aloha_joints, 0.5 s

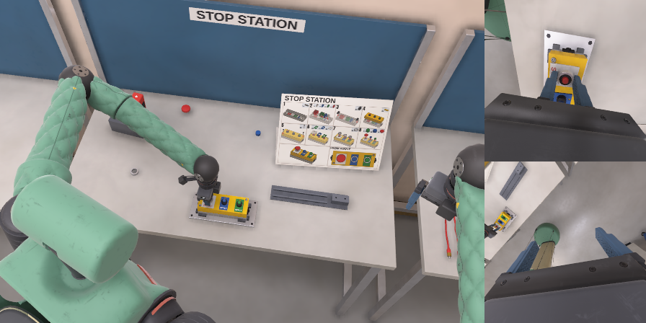R joints 129 75 -97 107 -71 116 -145, 604 -532 648, 0 0 -100, 0 -100 0, 110. L joints 81 43 -109 124 -111 73 19, 565 111 80, 0 0 -100, 92 40 0, 30. Torso joints 839. Base. Camera 1 -429 1525, 45 31 -84, 59 -80 2
[1.414, 0.743, -1.910, 2.164, -1.938, 1.274, 0.335, 0.27, 2.246, 1.312, -1.696, 1.860, -1.240, 2.018, -2.529, 1.00, 0.839, 0.000, 0.000, 0.000]

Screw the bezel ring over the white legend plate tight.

[1.516, 0.714, -2.026, 2.165, -1.905, 1.192, -0.717, 0.18, 2.247, 1.311, -1.695, 1.858, -1.240, 2.019, -2.529, 1.00, 0.838, 0.000, 0.000, 0.000]
